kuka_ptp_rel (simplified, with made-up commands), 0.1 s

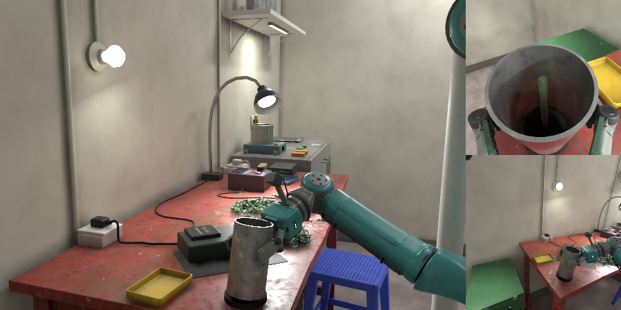R joints 24 -13 125 72 -94 112, 699 62 102, 44 84 -31, 89 -46 0, 74. Camera 462 796 413, 33 -93 -16, -94 -34 0

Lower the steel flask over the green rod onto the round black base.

PTP_REL {A1 -0.94, A2 0.34, A3 0.57, A4 -1.97, A5 -0.26, A6 1.13}
GRIP(60.0)
